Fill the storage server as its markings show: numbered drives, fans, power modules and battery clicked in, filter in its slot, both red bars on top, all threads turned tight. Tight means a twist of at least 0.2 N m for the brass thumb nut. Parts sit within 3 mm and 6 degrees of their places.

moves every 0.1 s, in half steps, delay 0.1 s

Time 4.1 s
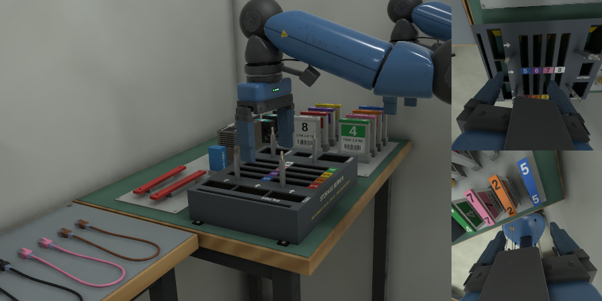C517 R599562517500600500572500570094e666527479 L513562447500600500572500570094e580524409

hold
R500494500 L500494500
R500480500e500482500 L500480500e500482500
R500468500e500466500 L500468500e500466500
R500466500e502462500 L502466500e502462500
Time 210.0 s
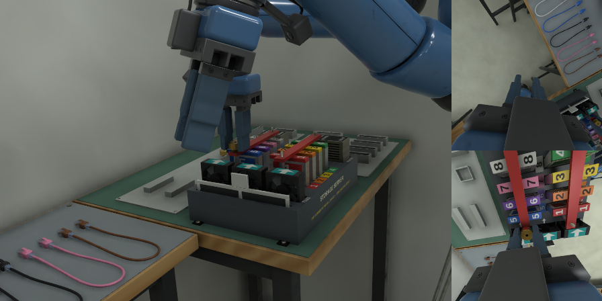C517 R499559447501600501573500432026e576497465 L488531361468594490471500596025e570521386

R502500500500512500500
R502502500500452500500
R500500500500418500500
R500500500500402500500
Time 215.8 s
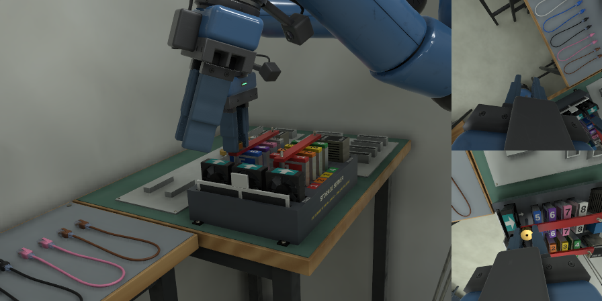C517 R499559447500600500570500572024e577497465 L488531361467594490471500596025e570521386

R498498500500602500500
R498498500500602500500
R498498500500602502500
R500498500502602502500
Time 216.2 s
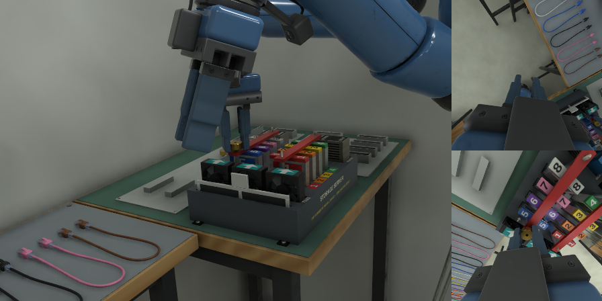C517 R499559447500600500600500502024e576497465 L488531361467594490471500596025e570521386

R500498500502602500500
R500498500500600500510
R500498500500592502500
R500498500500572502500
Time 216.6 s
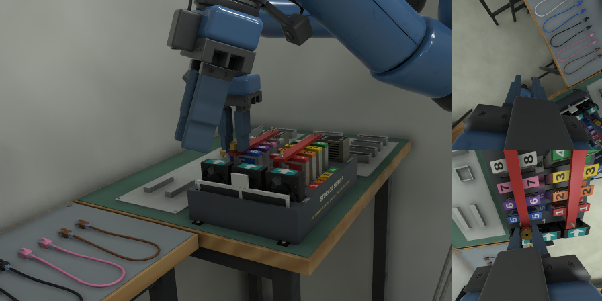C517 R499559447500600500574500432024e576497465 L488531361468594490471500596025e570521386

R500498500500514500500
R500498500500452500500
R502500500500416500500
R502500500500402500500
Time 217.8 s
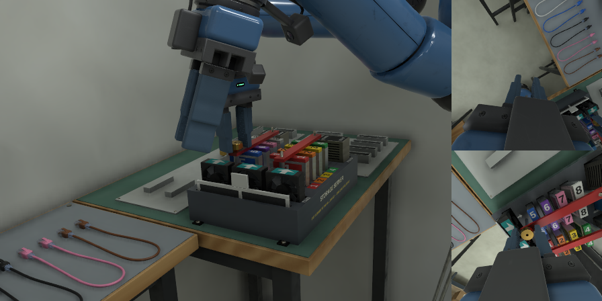C517 R499558447500600500566500575034e576497465 L488531361468594490471500596025e570521386

R502500500500398500500
R500498500500398500500
R500500500500398500500
R500500500500398500500
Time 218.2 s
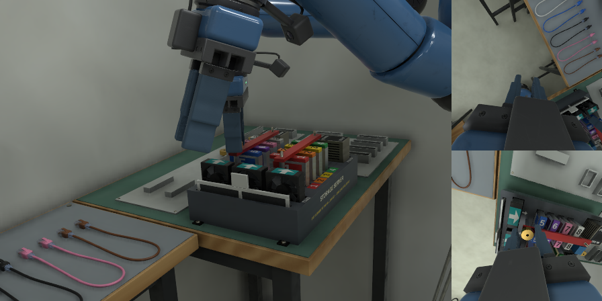C517 R499558447500600500494500600034e577497465 L488531361468594490471500596025e570521386

R502500500500398500500
R500498500500398500500
R500498500500398498500
R500500500502398500500
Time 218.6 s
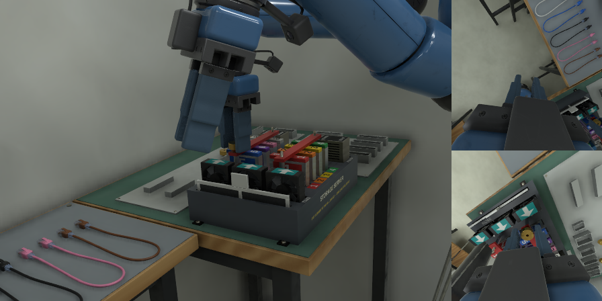C517 R499558447500600500425500567034e576497465 L488531361468594490471500596025e570521386

R500500500500398500500
R502500500500396500500
R500498500500398500500
R500500500500398500500
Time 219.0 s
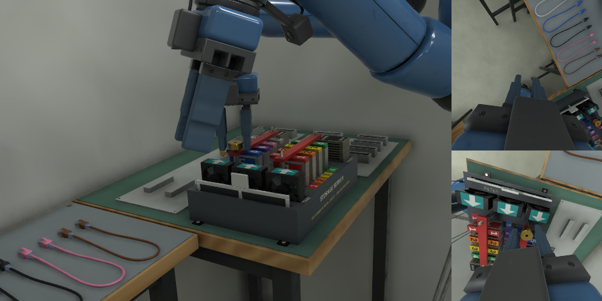C517 R499559447500600500400500495034e577497465 L488531361468594490471500596025e570521386

R500498500500398500500
R502500500500398500500
R500500500500398500500
R500500500500400500482
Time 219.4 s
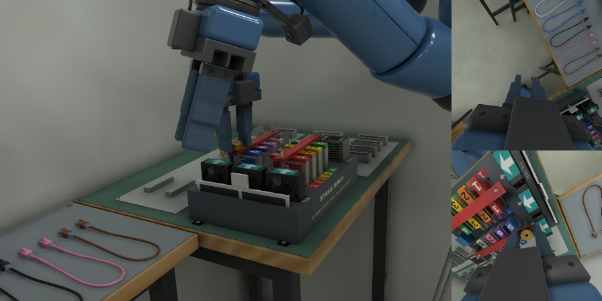C517 R499559447500600500433500426034e577498465 L488531361468594490471500596025e570521386

R500498500500408500500
R500500500500424500500
R500500500500454500500
hold
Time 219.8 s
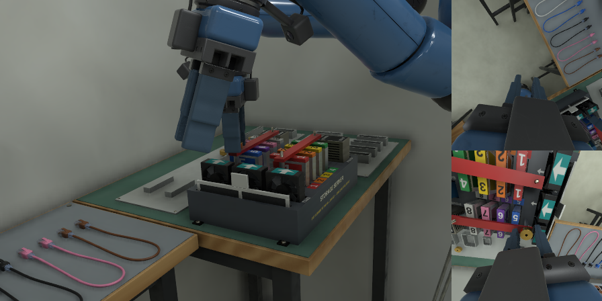C517 R499559447500600500489500401024e577497465 L488531361468594490471500596025e570521386

hold
hold
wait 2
R502498500500534500500
R500498500500568500500
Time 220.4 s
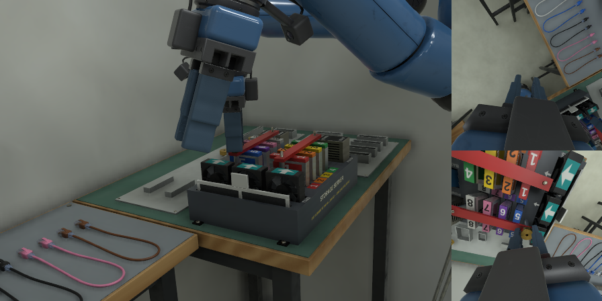C517 R499559447500600500488500401023e577498465 L488531361468594490471501596025e570521386

R500498498500588500500
R500498498500598500500
R500498498500604500500
R500498498500604500500
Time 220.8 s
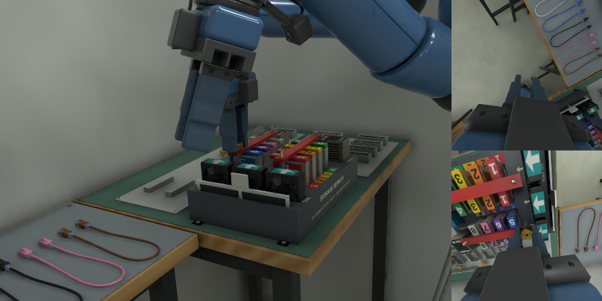C517 R499559447500600500428500431023e576497465 L488531361468594489471501596025e570521386

R500498498500604500500
R500498498500604500500
R500498498500604502500
R500498498500604502500
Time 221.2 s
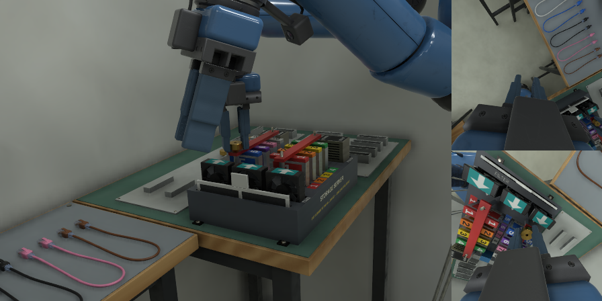C517 R499559447500600500400500503023e577497465 L488531361468594490471501596025e570521386

R500498498500604500500
R498498498500606500500
R498498498500604502500
R498498498500604502500
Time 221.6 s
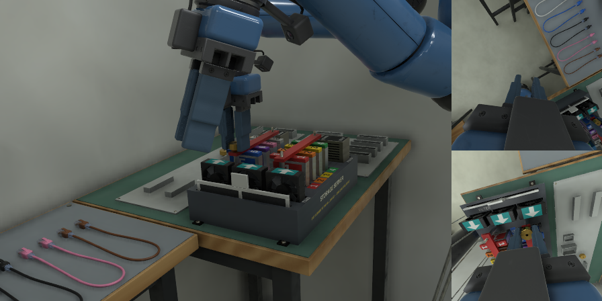C517 R499559447500600500432500573023e577497465 L488531361467594490471501596025e570521386

R498498498500604500500
R498498498502604500500
R498498498502604502500
R498498498502604502500
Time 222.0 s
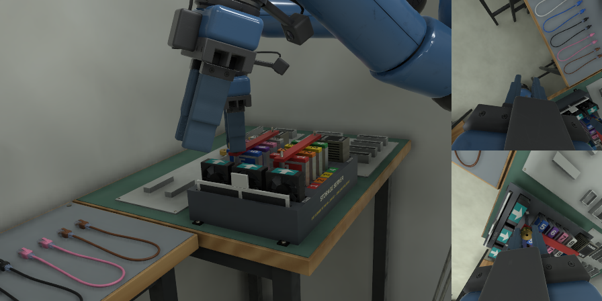C517 R499559447501600500504500600023e576497465 L488531361467594490471501596025e570521386

R498498500502604502500
R498498500500604502500
R498498500500594502500
R498498500500580500500
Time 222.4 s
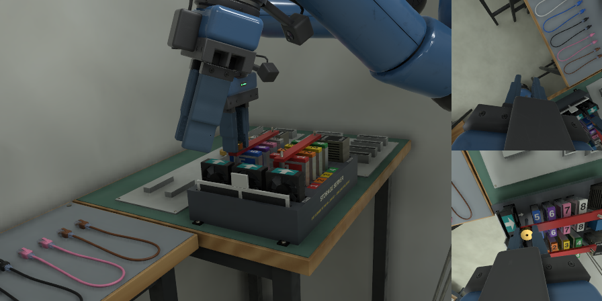C517 R499559447500600500572500569024e577497465 L488531361468594490471500596025e570521386

R498498500500550500500
R500498498
R500498498
hold
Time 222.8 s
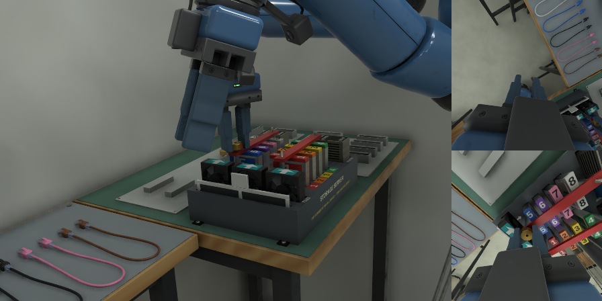C517 R499559447500600500589500546024e576497465 L488531361468594489471501596025e570521386

R500498498500508500500
R500498498500532500500
R500498498500558502500
R500498498500578502500
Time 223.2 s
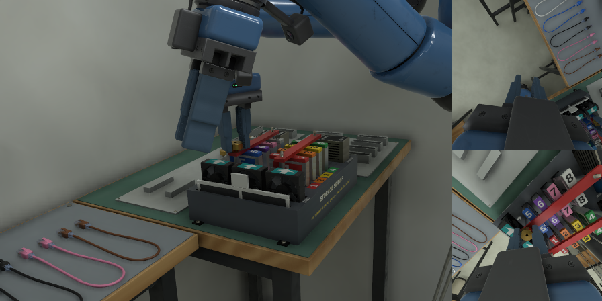C517 R499559447500600500595500532025e577497465 L488531361467594490471500596025e570521386

R500498500500588500500
R500498500500582500500
R500498500500568500500
R500498500500542500500
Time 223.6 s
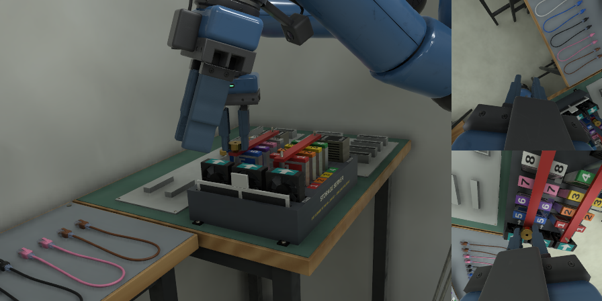C517 R499559447500600500596500473025e577497465 L488531361468594490471500596025e570521386

R500500500500518500500
hold
hold
R500500502500502500510
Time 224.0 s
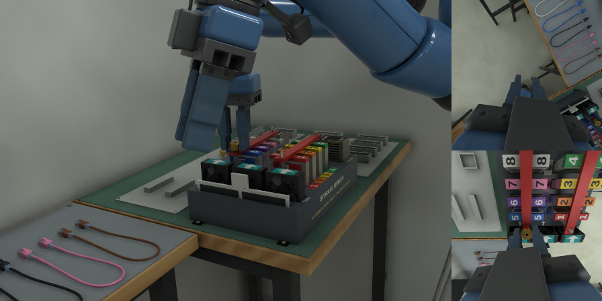C517 R499559447500600500592500461025e576497465 L488531360468594490471500596025e570521386

R500500502500502500509
hold
hold
hold
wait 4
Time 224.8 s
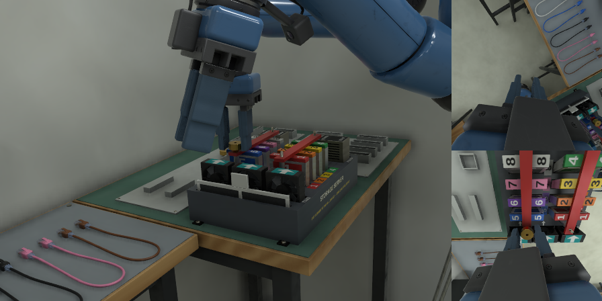C517 R499559447500600500592500461034e576497465 L488531361468594490471500596025e570521386

hold
R502496498
R502484498
R500470504500496500500
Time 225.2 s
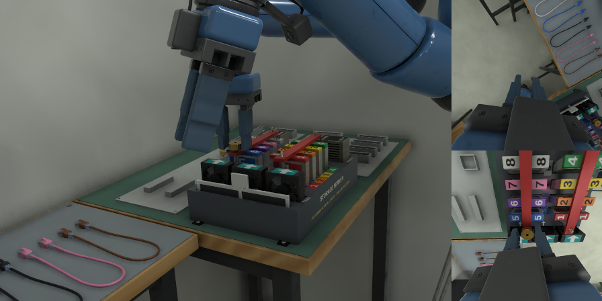C517 R499557447500600500592500461034e577497465 L488531361468594490471500596025e570521386

R498462530500478500500
R494462562500456500505
R492474590500436500500
R492486608500424500500
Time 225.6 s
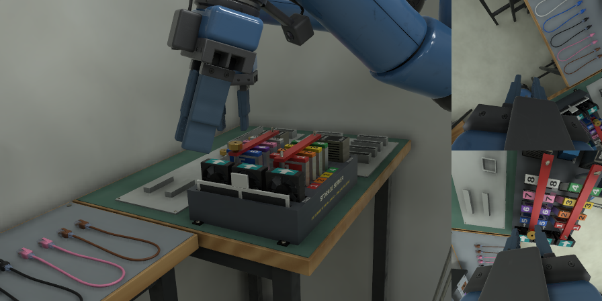C517 R498550459500600500600500490034e576498471 L488531360468594490471500596025e570521386

R492496614500420500500
R492500612500418500500
R492498612502418500500
R492498612502418500500
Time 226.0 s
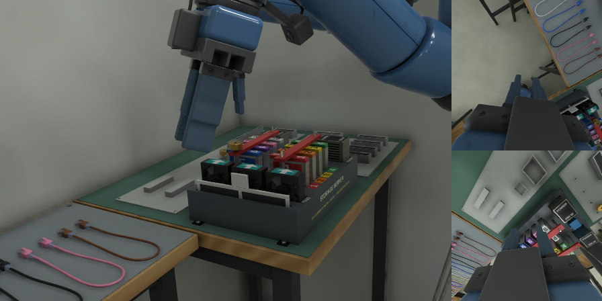C517 R496549484500600500587500550039e576498481 L488531361468594490471500596025e570521386

R492498612502418500500
R490500612500418500500
R490502612500416500500
R492502612502418500500
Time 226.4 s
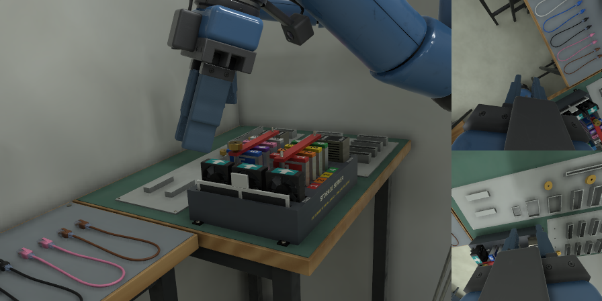C517 R494549509500600500541501591039e572493493 L488531361467594490471500596025e570521386

R492506606502422500500
R492510594502430500500
R496514564502452500500
R498518532500476500500
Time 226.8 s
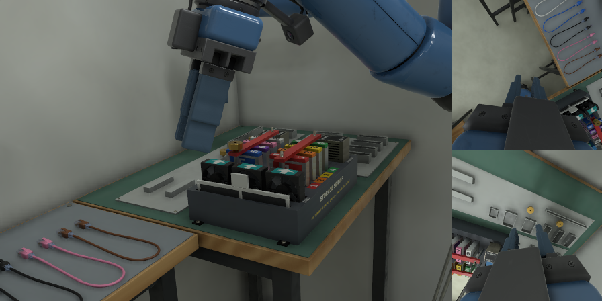C517 R492552529500600500493500600039e568485503 L488531361467594490471501596025e570521386

R498512510500490500500
hold
hold
hold
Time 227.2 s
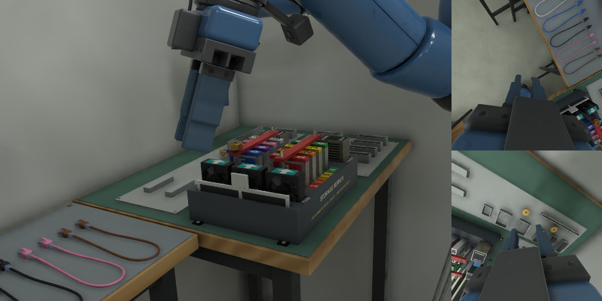C517 R492554530500600500488500599039e567483504 L488531361468594490471500596025e570521386

R502500500
R502508500e502512498 L500508500e500508500
R500522500e502524498 L500522500e500522500
R500536500e500538500 L502536500e500536500
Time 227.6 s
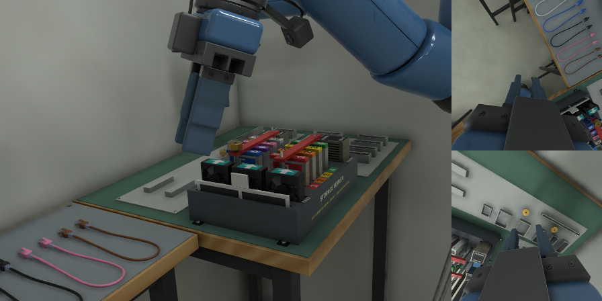C517 R492556530500600500489500599039e567486504 L488534361467594490471500596025e570524386

R500546500e500542500 L500546500e502542500
R500552500e500540500 L500552500e506542502
R500548500e498538500 L500548500e504540502
R500540500e500540500 L500540500e500540500
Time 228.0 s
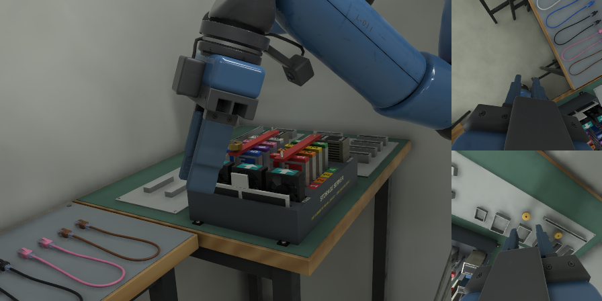C517 R492567530500600500489500599039e567494504 L488545361468594490471500596025e571533386

R500538500e500542500 L500538500e500540500
R500538500e500542500 L500538500e500540500
R500540500e500542500 L500540500e500540500
R500538500e500542500 L500538500e498540500
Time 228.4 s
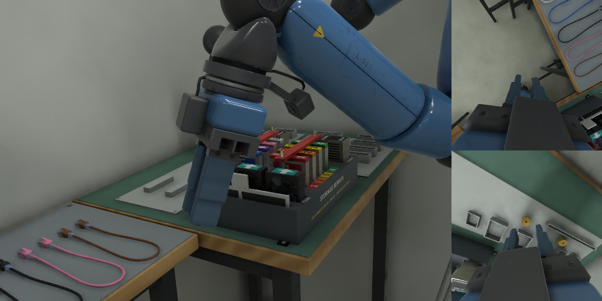C517 R492576530500600500489500599039e567503504 L488553361467594490471500596025e571542386

R500534500e502544498 L500534500e496540498
R500522500e504542498 L500522500e492536498
L502508500
hold
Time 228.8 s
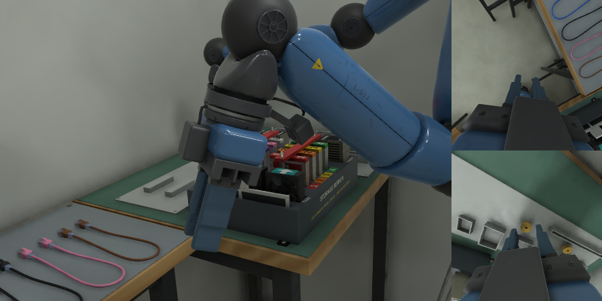C517 R492581530500600500489500599039e567511504 L488559361468594490471501596025e570549386

hold
hold
hold
R496514498
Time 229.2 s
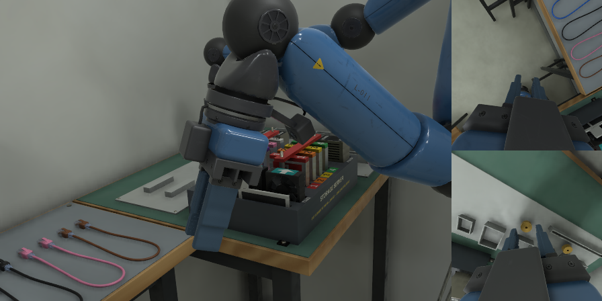C517 R492581530500600500489500599039e567511504 L488558361467594490471500596025e570549386

R494526498500498500500
R496528498
R498526498
R500516500
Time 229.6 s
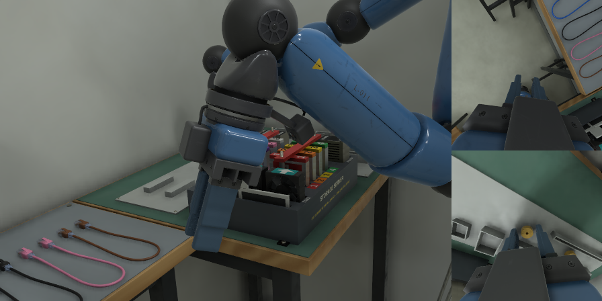C517 R491587530500600500488500599039e564506505 L488559361468594490471500596025e570549386

hold
hold
R500498500500500500481
hold
hold
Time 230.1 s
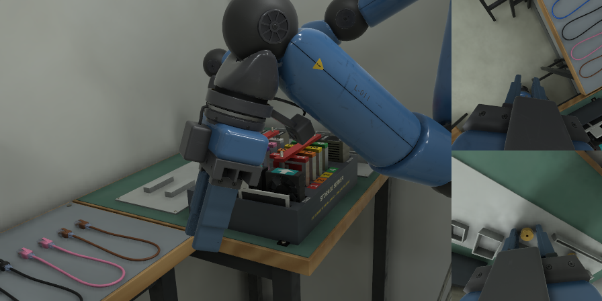C517 R491587530500600500488500599039e564506505 L488559361468594490471500596025e570549386

hold
hold
hold
R500500500500500500494
hold
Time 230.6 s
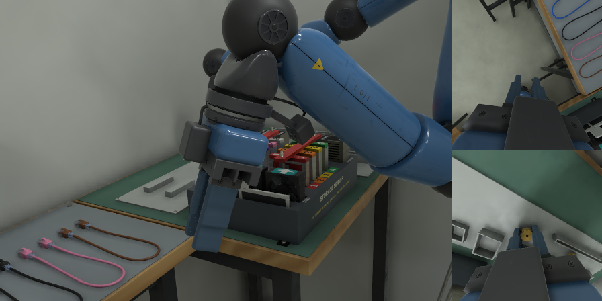C517 R491587530500600500488500599025e563506505 L488559361468594490471500596025e570549386

hold
hold
R500492500e502498498 L500492500e500492500
R502478500e502482498 L500478500e500478500
R502462500e502468500 L500462500e500464500
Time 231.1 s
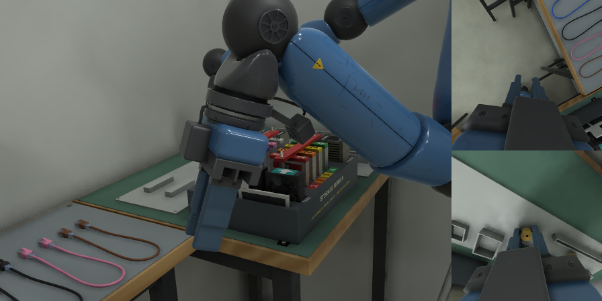C517 R491586530500600500488500599025e564504505 L488557361468594490471501596025e570547386

R502452498e504466498 L502452500e496458498
R502450498e506468498 L502450498e494458498
R500452500e504466498 L500454498e496460498
R500460500e500460500 L500462500e500460500
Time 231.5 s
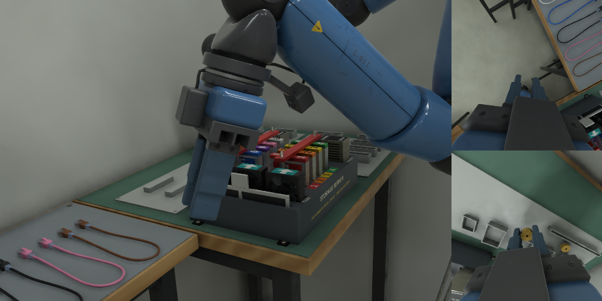C517 R491576530500600500488500599025e565496504 L488547361467594490471500596025e569538386

R500462500e500458500 L500462502e502460500
R500460500e500460500 L500460500e500460500
R500460500e500462500 L500460500e500460500
R502462500e500460500 L502462500e500460500
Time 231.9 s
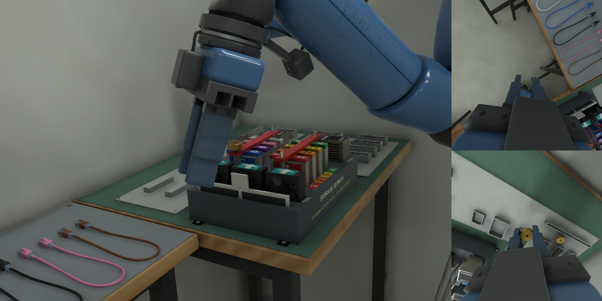C517 R491567530500600500488500599025e565488504 L488538361468594490471501596025e569529386

R502464500e498458500 L502464500e504460500
R500472500e494450502 L500472500e508460502
R500486500e494466502 L500486500e506476502
R500496500
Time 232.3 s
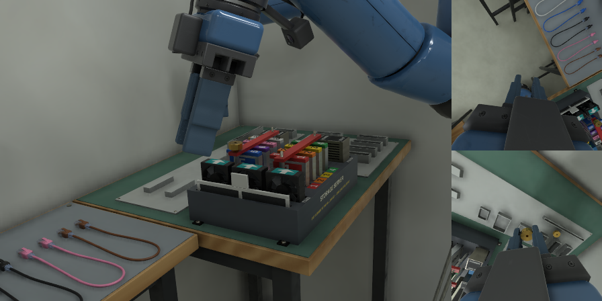C517 R491560530500600500488500599025e564478505 L488531361468594490471500596025e570521386

hold
hold
hold
R504494488500490500500
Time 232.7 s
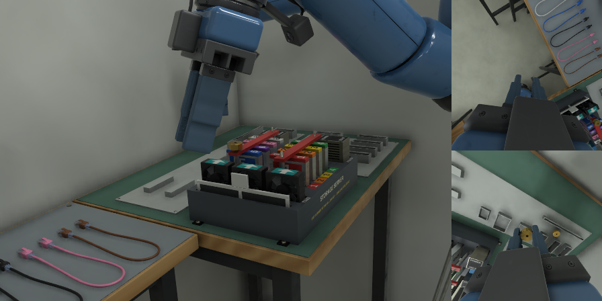C517 R491560530500600500488500599025e564479505 L488531361468594490471501596025e570522386

R508492474500476500500
R514492452500456500500
R520492434500438500500
R524494420500428500500
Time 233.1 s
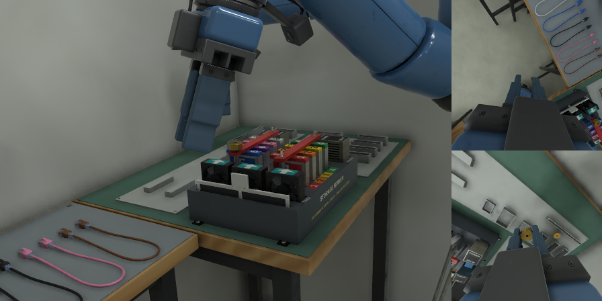C517 R493558522500600500463500593025e570490498 L488531361468594489471501596025e570522386

R524494414500424500500
R524494414500422500500
R526494416500420498500
R526496416500420498500
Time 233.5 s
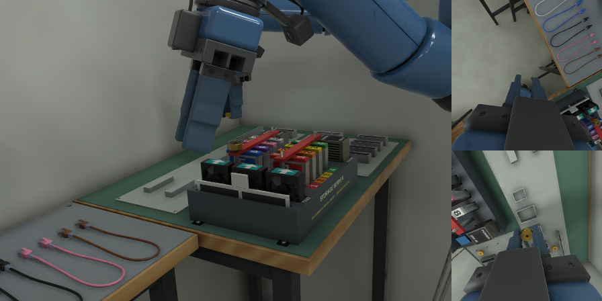C517 R499557503499600500418499557025e579500489 L488531361468594490471500596025e570522386

R524496414500422500500
R524496414498422500500
R524496414500420498500
R524496414500420498500
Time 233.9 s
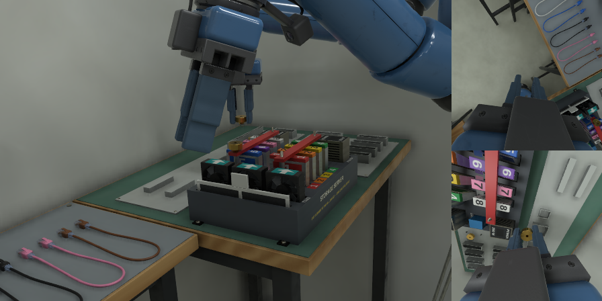C517 R504556485500600500400500500025e584505480 L488531361468594490471501596025e570522386

R524496414500422500500
R524496416498422500500
R526496416498420500500
R526496416500422500500
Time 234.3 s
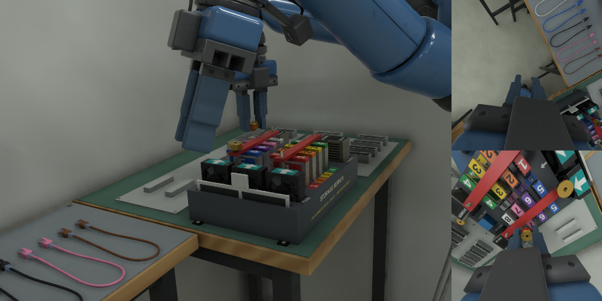C517 R509556466500600500418500443025e589508473 L488531361468594490471501596025e570522386

R524496414500422500500
R524496414500420498500
R524496416500422498500
R522496422500430500500
